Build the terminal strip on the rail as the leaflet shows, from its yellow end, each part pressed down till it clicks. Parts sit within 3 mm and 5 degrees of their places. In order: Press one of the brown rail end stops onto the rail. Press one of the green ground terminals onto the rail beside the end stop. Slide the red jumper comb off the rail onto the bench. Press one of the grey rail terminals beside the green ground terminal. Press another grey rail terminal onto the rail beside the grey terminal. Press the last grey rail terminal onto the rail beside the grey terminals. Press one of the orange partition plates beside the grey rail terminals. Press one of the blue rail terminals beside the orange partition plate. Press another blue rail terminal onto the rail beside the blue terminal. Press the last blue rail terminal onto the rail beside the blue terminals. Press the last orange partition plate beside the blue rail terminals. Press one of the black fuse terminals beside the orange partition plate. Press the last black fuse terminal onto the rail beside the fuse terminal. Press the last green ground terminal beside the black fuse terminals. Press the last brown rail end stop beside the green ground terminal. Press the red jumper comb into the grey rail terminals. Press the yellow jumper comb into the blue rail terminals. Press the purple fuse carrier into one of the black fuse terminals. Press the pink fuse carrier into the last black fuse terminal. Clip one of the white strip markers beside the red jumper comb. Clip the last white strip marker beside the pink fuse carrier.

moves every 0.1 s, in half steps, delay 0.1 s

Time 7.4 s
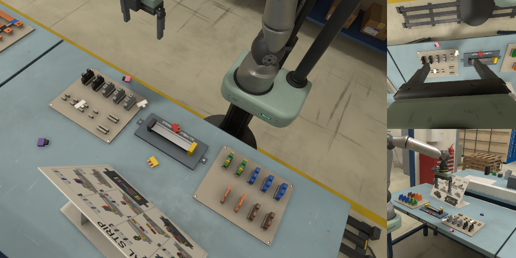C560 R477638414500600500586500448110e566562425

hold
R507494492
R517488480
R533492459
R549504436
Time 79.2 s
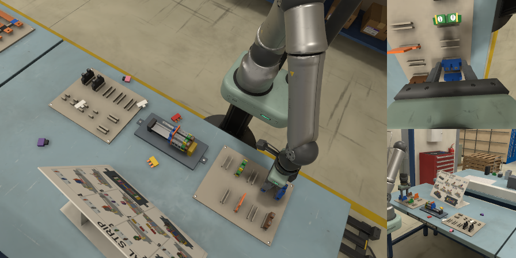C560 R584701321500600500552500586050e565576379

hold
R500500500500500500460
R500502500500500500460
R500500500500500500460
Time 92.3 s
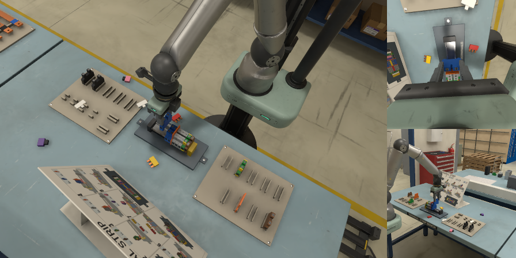C560 R497686364500600500552500586037e547570412

R501512498
hold
hold
hold
R508510495
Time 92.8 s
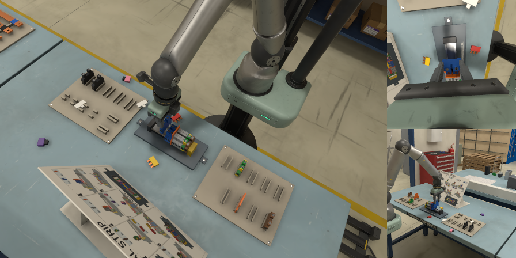C560 R497687364500600500552500586037e547570412

R514520492
R511528493
R505530496
R501530498
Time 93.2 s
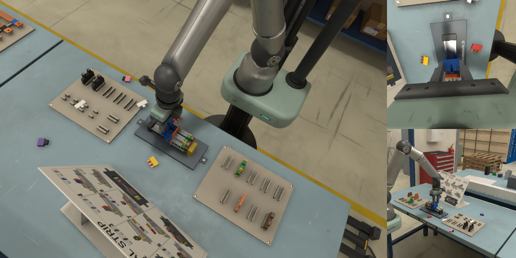C560 R499692362500600500552500586037e544572410

R502526501
R502520501
R502520501
R502522501
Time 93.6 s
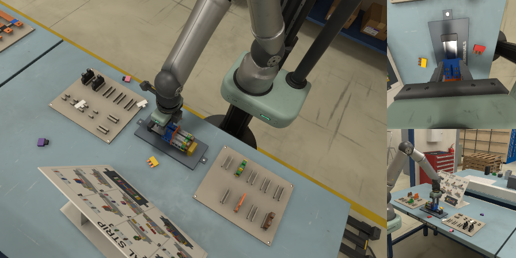C560 R499696362500600500552500586037e542573409

R502520501
R502510501
R502500501
R502496501
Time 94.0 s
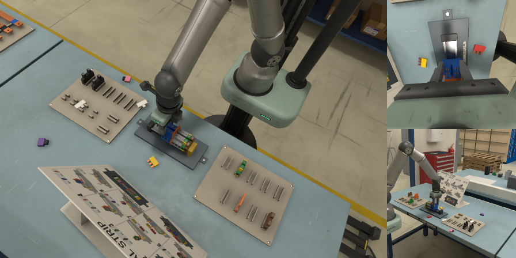C560 R499696362500600500552500586037e542573409

hold
hold
R500500500
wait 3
R500500500500500500511
hold
hold
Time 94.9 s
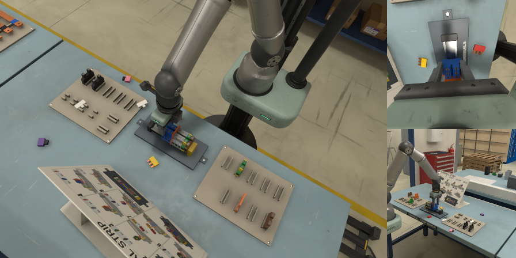C560 R499696362500600500552500586048e542573409

hold
R500492500
R502474501
R509462493
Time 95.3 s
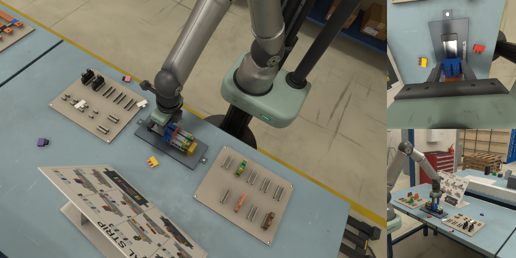C560 R499693362500600500552500586048e544572410

R522462478
R542470460500500500508
R559478444499500497500
R569486434
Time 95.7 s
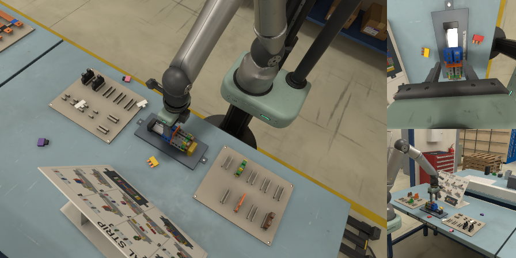C560 R507686354500600500552500586056e550569409

R574490430
R576492431498500499500
R574494430
R574496430498500496500
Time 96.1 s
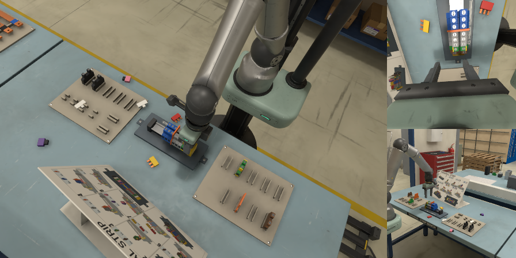C560 R524684339501600499552500586056e554569403

R574498430
R574500430499500497500
R574502430499500497500
R574502430
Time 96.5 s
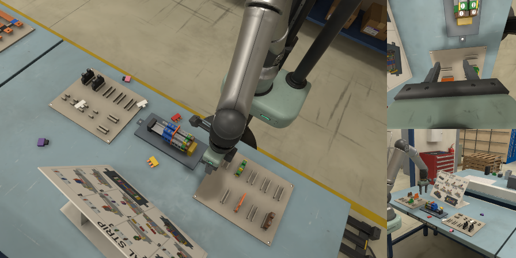C560 R540684323503600499552499586056e554572395

R574506430497500498500
R573510432
R567514437
R554522448
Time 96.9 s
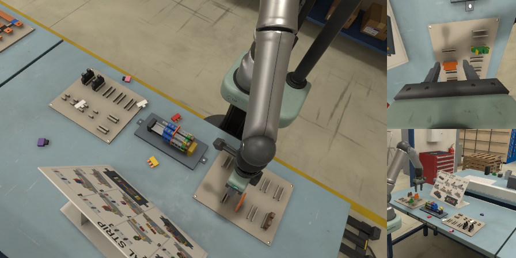C560 R556686308504600497552500586056e556576384

R532532470
R513530487
R504516498
hold
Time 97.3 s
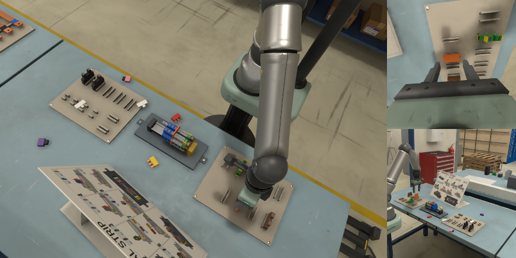C560 R560692303504600497552500586056e556579378

R500500500
hold
hold
hold
R500514500
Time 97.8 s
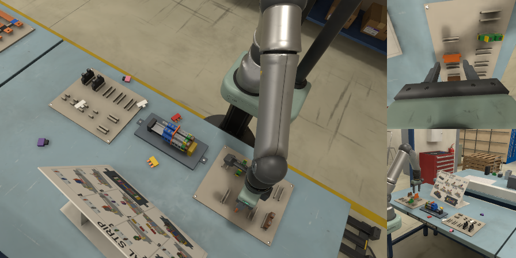C560 R560692303504600497552500586056e556579378

R500526500
R501530498
R500526500
R500516500
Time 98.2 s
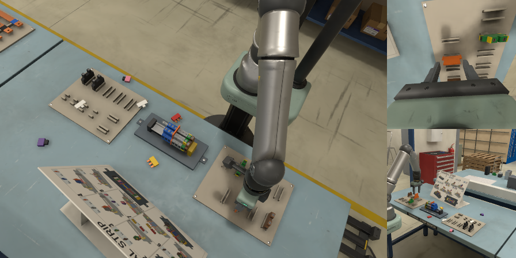C560 R560697303504600497552500586056e555582375

hold
hold
R500500500502500501460
R500500500502500501460
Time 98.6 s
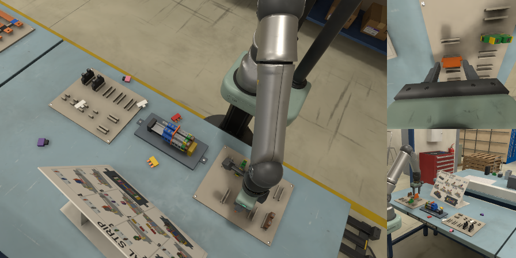C560 R560698303504600497552500586056e555582374

R500500500500500500460
R500500500498500499490
R500500500500500500490
R500500500500500500490
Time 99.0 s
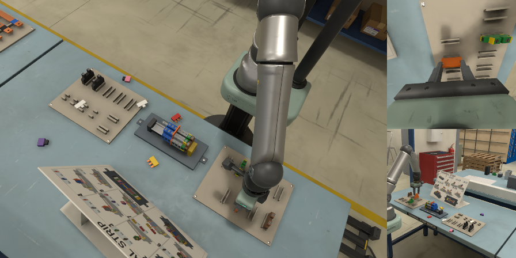C560 R560698303504600497552500586042e555582374

hold
hold
hold
hold
R500480500
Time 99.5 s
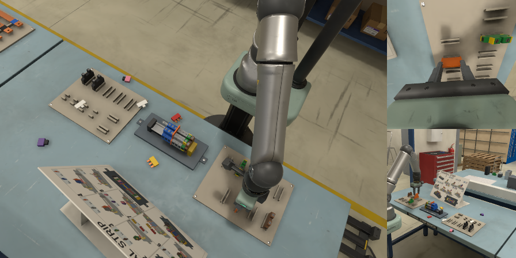C560 R560698303504600497552500586042e554582375

R496462502
R485456514
R468462530
R449464547
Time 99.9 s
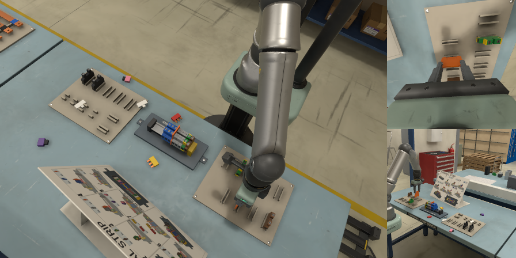C560 R557690307504600497552500585042e555577381

R437466560
R429468565502500501500
R429470565
R429472565503500502500
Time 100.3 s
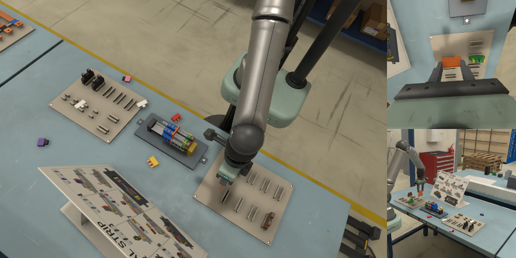C560 R542682320504600498552500586042e555572394

R427474568
R428476567501500503500
R427478568501500503500
R427478568
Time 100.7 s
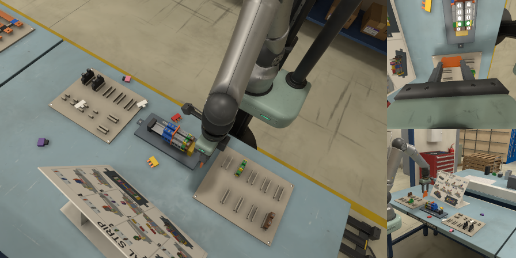C560 R526677336502600498552500586042e557568404

R425480567502500501500
R427484568
R427488568502500504500
R425494567
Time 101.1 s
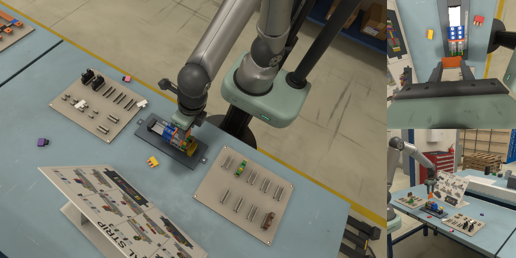C560 R510673351501600499552500586042e558566411

R429502565
R441520553
R458534540
R478546522
